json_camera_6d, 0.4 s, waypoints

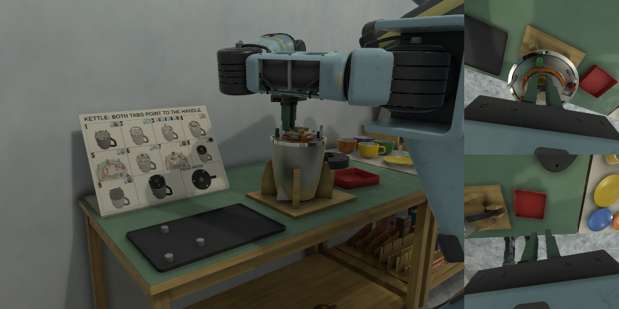R 468 -196 1226, 1 97 22, 71 -17 69, 16. L 165 -83 1071, 1 97 22, 71 -16 68, 16. Base. Camera 395, 0 -97 -23
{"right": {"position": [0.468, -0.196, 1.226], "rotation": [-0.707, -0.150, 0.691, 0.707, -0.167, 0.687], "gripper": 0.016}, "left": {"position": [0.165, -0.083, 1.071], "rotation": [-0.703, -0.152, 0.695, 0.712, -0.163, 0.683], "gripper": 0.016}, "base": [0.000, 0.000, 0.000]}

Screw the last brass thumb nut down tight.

{"right": {"position": [0.469, -0.195, 1.226], "rotation": [-0.707, -0.150, 0.691, 0.707, -0.167, 0.687], "gripper": 0.016}, "left": {"position": [0.165, -0.083, 1.071], "rotation": [-0.899, -0.087, 0.429, 0.437, -0.207, 0.875], "gripper": 0.031}, "base": [0.000, 0.000, 0.000]}
